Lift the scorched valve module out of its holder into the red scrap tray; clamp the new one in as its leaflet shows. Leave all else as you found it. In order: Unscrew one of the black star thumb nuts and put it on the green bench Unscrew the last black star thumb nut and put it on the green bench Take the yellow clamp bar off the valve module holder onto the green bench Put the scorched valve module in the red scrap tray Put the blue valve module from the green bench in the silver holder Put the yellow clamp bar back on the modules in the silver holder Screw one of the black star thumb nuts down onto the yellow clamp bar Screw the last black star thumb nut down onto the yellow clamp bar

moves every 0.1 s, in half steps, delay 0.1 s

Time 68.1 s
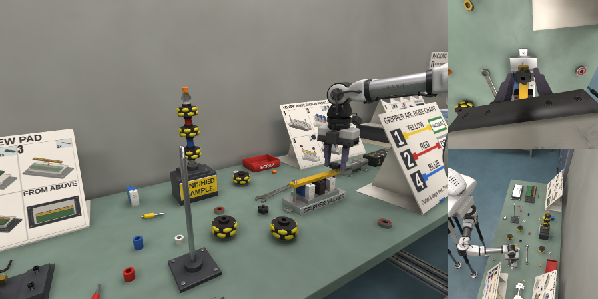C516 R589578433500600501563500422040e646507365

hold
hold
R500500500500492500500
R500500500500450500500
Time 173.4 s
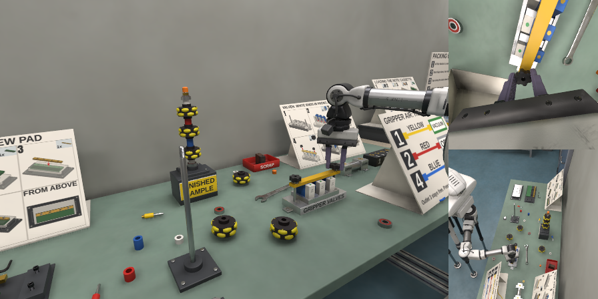C516 R588579433500600500421500561029e648525365

R502500499501622502500
R502500499501622502500
R502500499501624502500
R504500498501624502500
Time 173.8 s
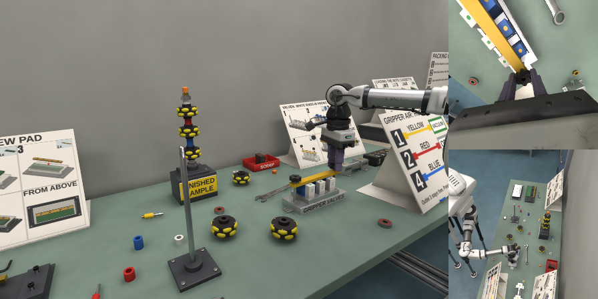C516 R588579433500600500498500600029e648524366

R504500498503622501500
R503500496503622501500
R503500496501622502500
R503500496500622500500
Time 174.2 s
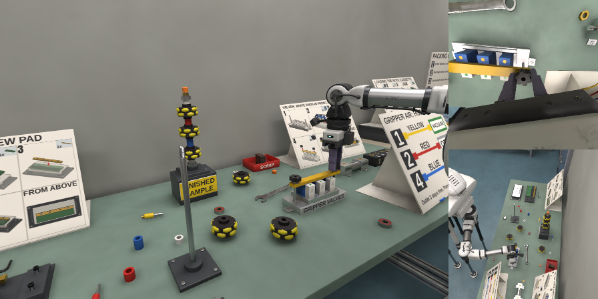C516 R588579433500600500577500564029e648523365

R503500496500622500500
R502500495500624500500
R500500496500616500515
R500500496500572500511
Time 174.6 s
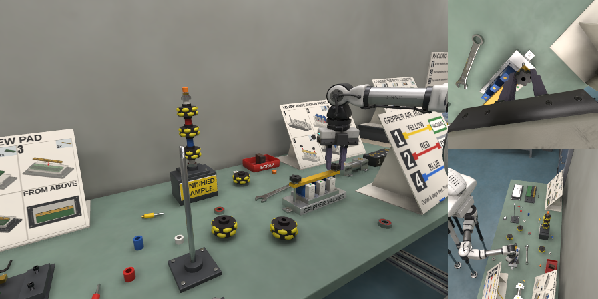C516 R588579433500600500598500480029e648522365

R500500496500526500500
R500500496500504500500
R500500500500492500500
R500500500500452500500
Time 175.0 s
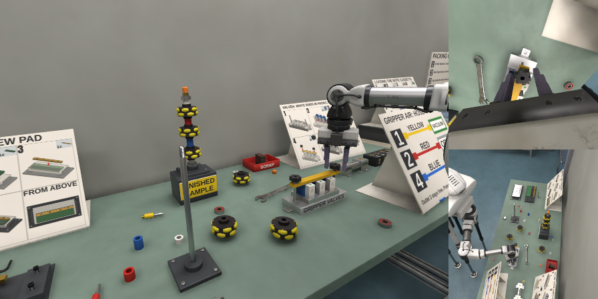C516 R589579433500600500586500450040e648521365

R500500500500410500500
R500500500500390500500
R500500500500386500500
R500500500500386500500
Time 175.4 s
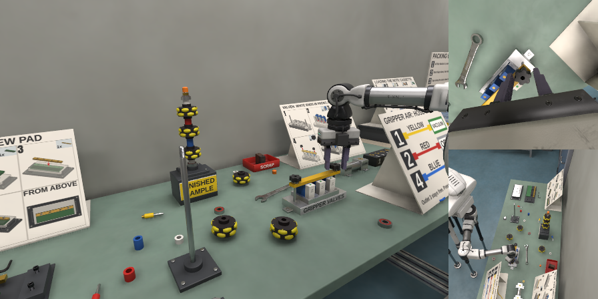C516 R589579433500600500600500501040e648521365

R500500500500384500500
R500500500499384498500
R500500500499386498500
R500500500500386500500
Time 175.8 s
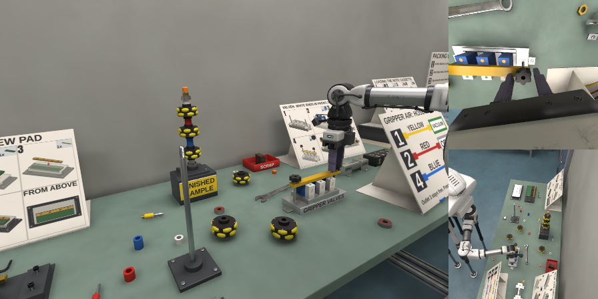C516 R589579433500600500566500575040e648521365

R500500500500384500500
R500500500500384500500
R500500500500386500500
R500500500500386500500
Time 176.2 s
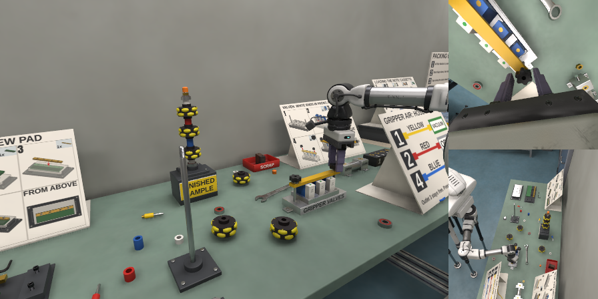C516 R589579433500600500487500599040e648521365

R500500500500384500500
R500500500501384497500
R500500500501386497500
R500500500500386500500
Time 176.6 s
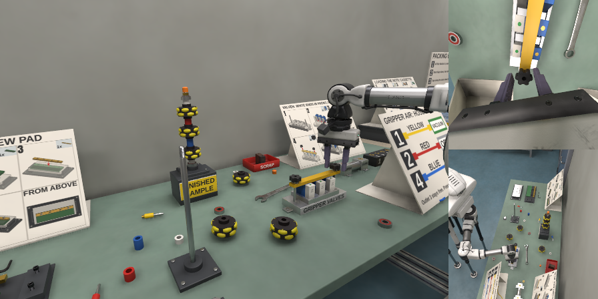C516 R589579433500600500418500557040e648522365

R500500500500384500500
R500500500499384498500
R500500500499392498460
R500500500500432500500
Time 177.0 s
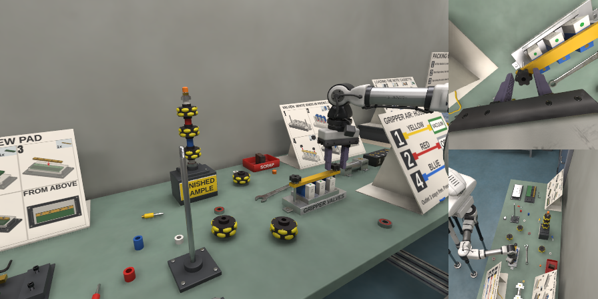C516 R589579433500600500403500476040e648522365

R500500500500474500500
hold
hold
hold
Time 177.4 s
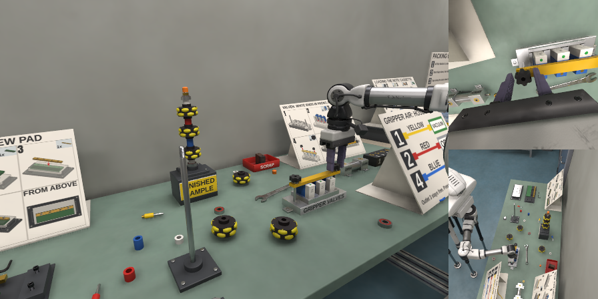C516 R588579433500600500415500448040e648522365

hold
hold
R500500500500508500500
R500500500500550500500
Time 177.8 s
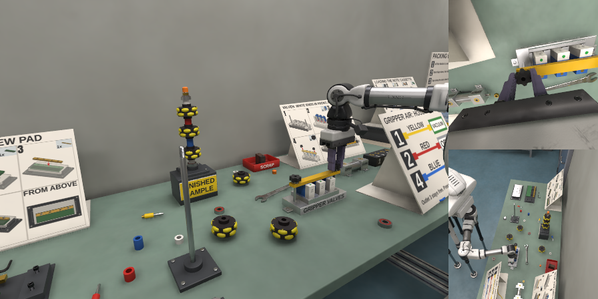C516 R589579433500600500414500448029e648522365

R500500500500596500500
R500500500501618502500
R500500500501622502500
R500500500501622502500
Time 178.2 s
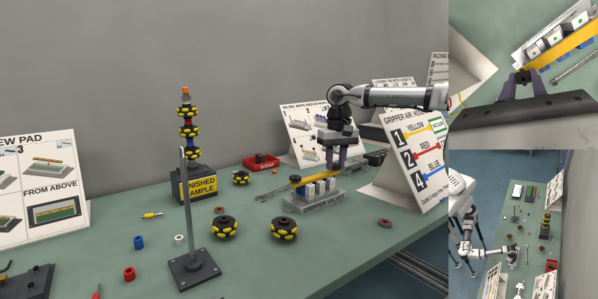C516 R588579433500600500400500503029e648521365

R500500500501622502500
R502500499501622502500
R502500499501622502500
R502500499501624502500
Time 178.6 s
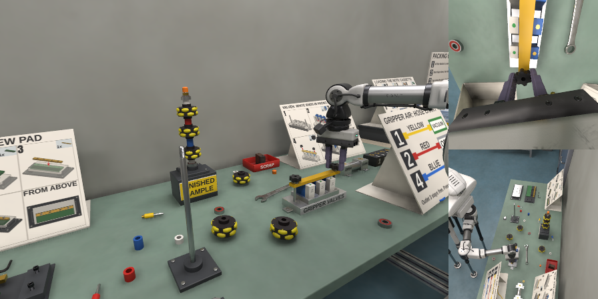C516 R588579433500600499439501579029e648519365

R502500499503624501500
R502500499503622501500
R504500498503622501500
R504500498503622501500
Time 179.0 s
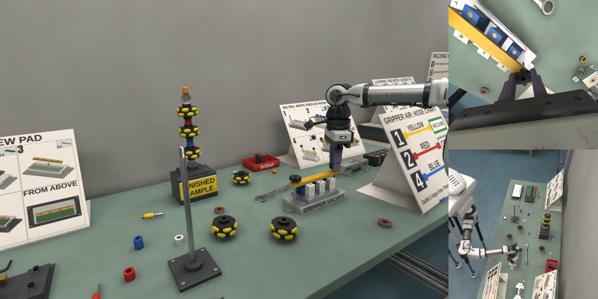C516 R588579433500600499524501597029e647517366

R503500496503622501500
R503500496502622499500
R503500496500622500500
R503500496500624500500
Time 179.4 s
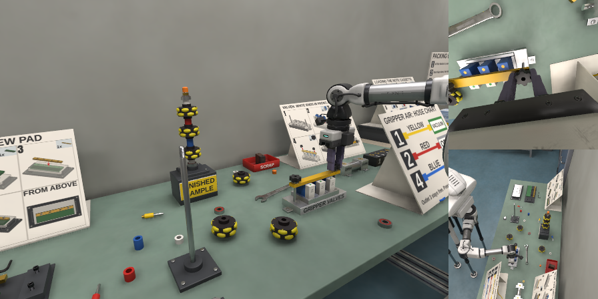C516 R588579433499600500591500542029e648515365

R502500495500624500500
R500500496500622500500
R500500496500614500515
R500500496500572500511
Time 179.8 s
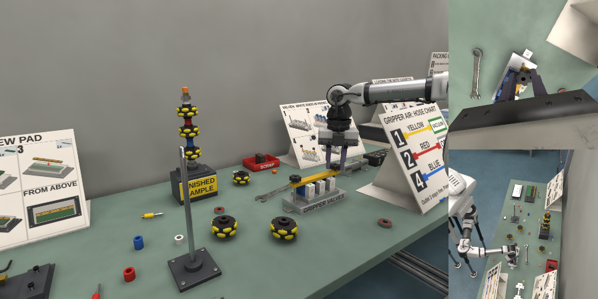C516 R589579433500600500590500455029e647512365

R500500496500528500500
hold
hold
hold
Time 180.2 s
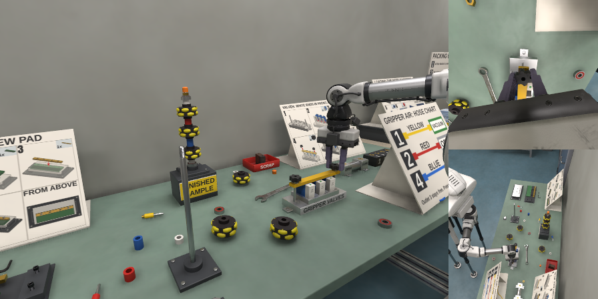C516 R589579433500600500570500429029e647510365

hold
hold
hold
hold
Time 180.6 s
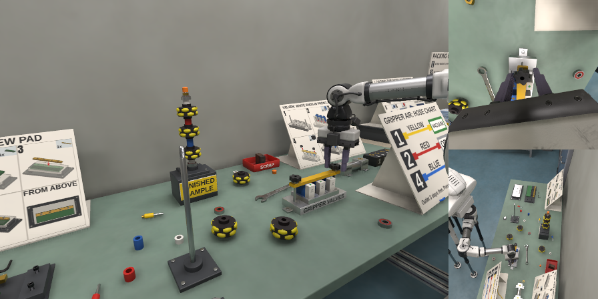C516 R589579433500600500570500429040e647510365

R500500500500452500500
R500500500500406500500
R500500500500386500500
R500500500500386500500
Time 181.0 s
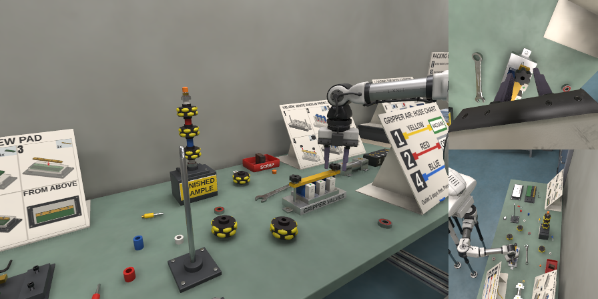C516 R589579433500600500594500465040e647511365

R500500500500386500500
R500500500500384500500
R500500500499384498500
R500500500501386497500
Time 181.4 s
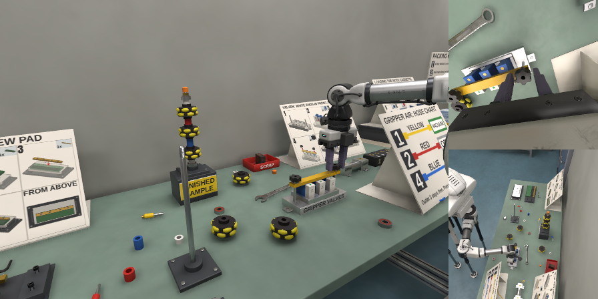C516 R588579433499600500588501547040e648514365

R500500500500386500500
R500500500500384500500
R501500502500384500500
R500500500500386500500
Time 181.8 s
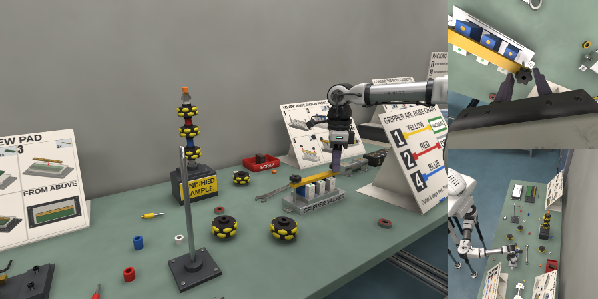C516 R588579433500600500524500597040e648515365

R500500500499386498500
R500500500499384498500
R500500500500384500500
R500500500500386500500
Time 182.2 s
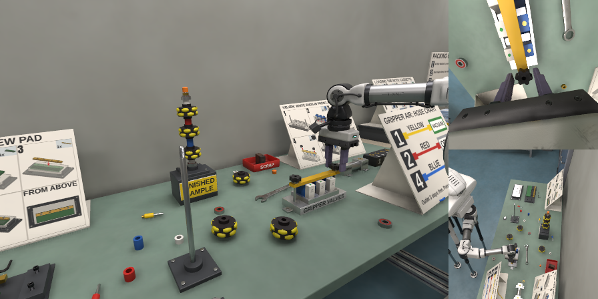C516 R588579433500600500444500583040e648516365

R500500500500386500500
R500500500500384500500e499514503
R500500500501384497500
R500500500502392499460
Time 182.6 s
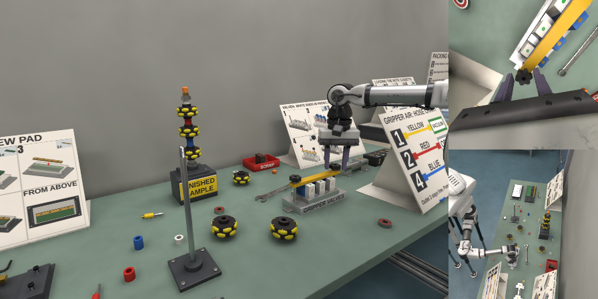C516 R589579433499600500401499513040e648519365

R500500500500432500500
hold
R500500500499496498500
hold
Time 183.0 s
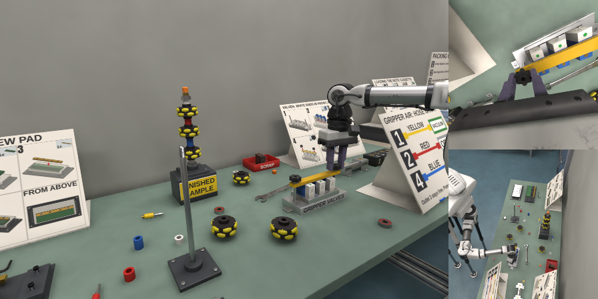C516 R588579433500600500404500472030e648519365

hold
R500500500500508500500
R500500500500550500500
R500500500500594500500
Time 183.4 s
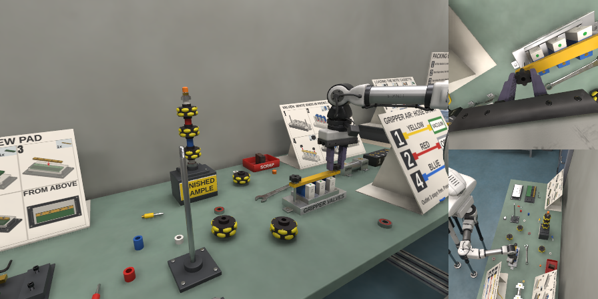C516 R588579433500600500402500478030e648519365

R500500500500616500500
R500500500500620500500
R501500502501622502500e500500500
R503500501501622502500
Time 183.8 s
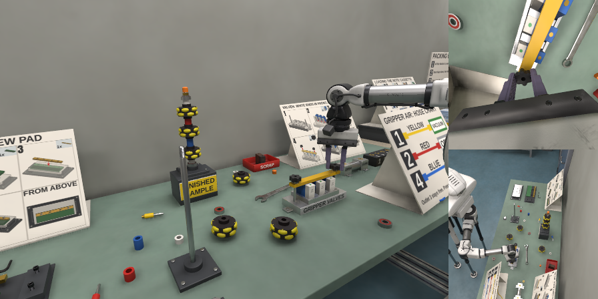C516 R588579433500600500418500557030e648518365

R502500499501622502500
R502500499501622502500
R502500499501622502500
R504500498501622502500
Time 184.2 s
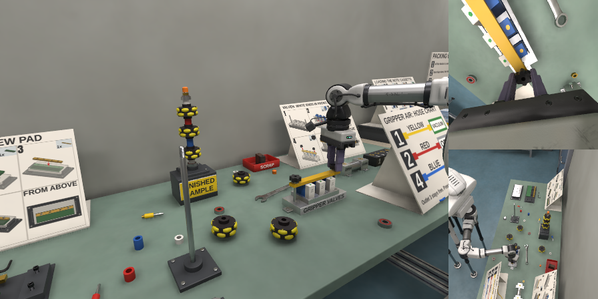C516 R588579433500600500493500600030e647517365

R504500498501622502500
R504500498503622501500e501494497
R503500496500622500500
R503500496500624500500
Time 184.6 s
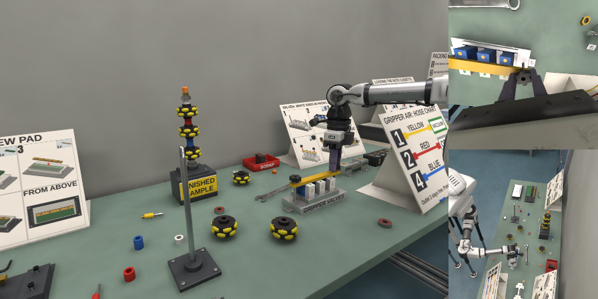C516 R588579433499600500572500569030e647515365

R503500496500624500500
R503500496500624500500
R502500495500624500500e498494501
R500500496498616501500
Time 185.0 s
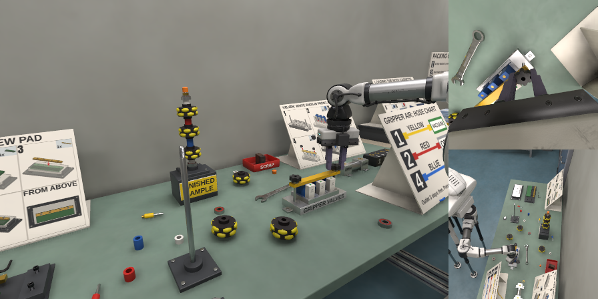C516 R588579433500600501599500488030e647512365

R500500496498574501500
R501500497500530500500
hold
hold
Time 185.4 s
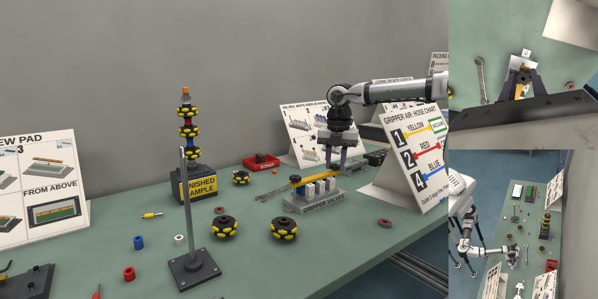C516 R588579433500600501586500448029e647512365

R500500496498504501515
R500500496498504501512
hold
R500500496500502500500
R500500500
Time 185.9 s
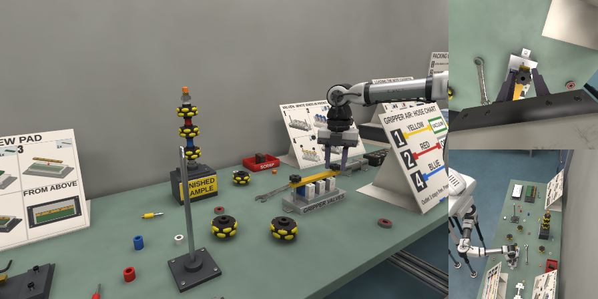C516 R589579433500600500585500447042e647512365

hold
hold
hold
hold
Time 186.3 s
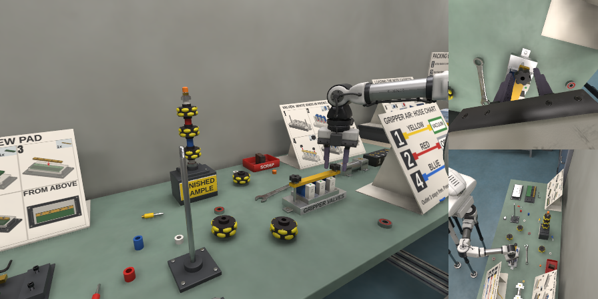C516 R589579433500600500585500447041e647512365

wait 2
R500484500
R496466497500498500503
R485454492500492500500
R470456484500482500500
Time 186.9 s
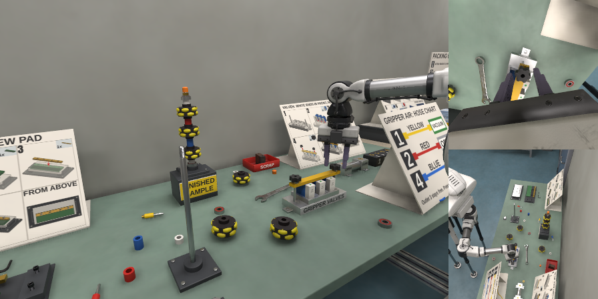C516 R588576433500600500585500447041e647510364

R443474470500466500500
R417492458500452500500
R402500450499444498500
R399500447499442498500
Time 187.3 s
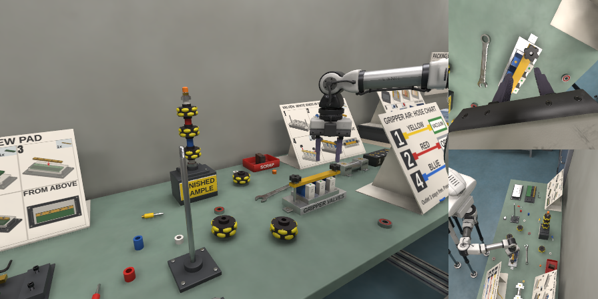C516 R574570426500600501596500473044e643507368

R404500449500444500500
R414500455498448501500
R434502465498460501500
R456502477498474501500
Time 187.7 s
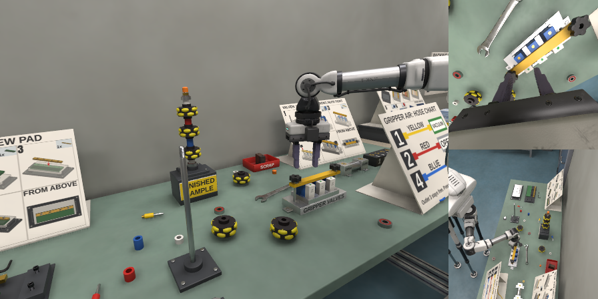C516 R557569416500600500600500508044e637506374

R479500488501488502500
hold
R500500500500500500500
hold
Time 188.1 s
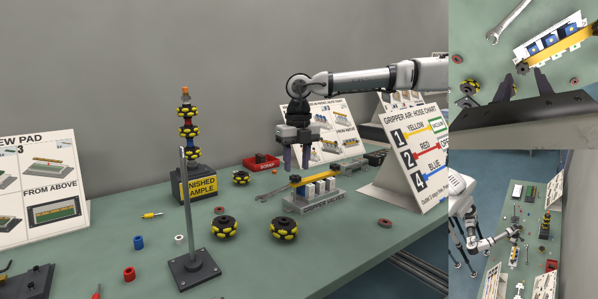C516 R551570413500600501598500520044e634507377

R500500500
hold
hold
R500508500
R499520503
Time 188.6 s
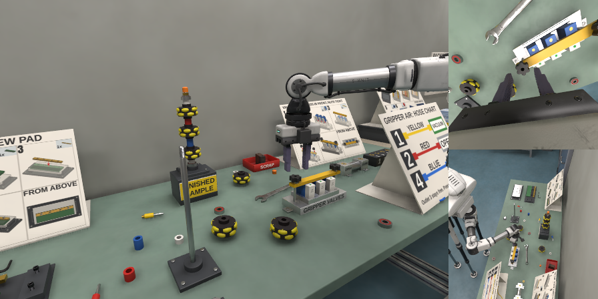C516 R551570413500600500598500520044e634507377

R499530503
R499536503e501528506
R498532501e500522504
R498524501e499512503
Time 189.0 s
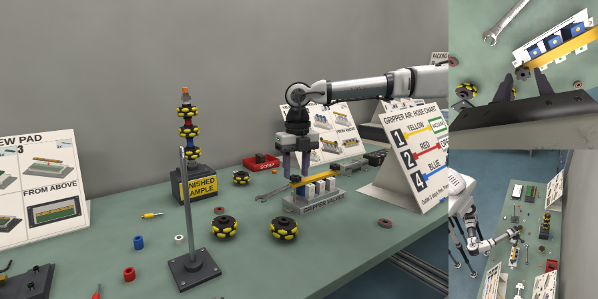C516 R551576413500600500598500520044e634510378

R498512501
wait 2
R500500500500500500460
R500500500500500500460
R500500500500500500460
hold
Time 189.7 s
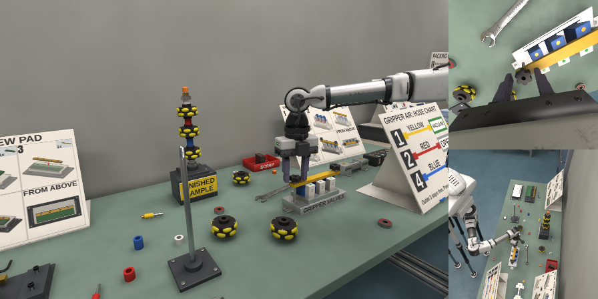C516 R550578414500600500598500520044e633512378

hold
R500500500500500500470
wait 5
R500500500500510500500
R500500500500518500500
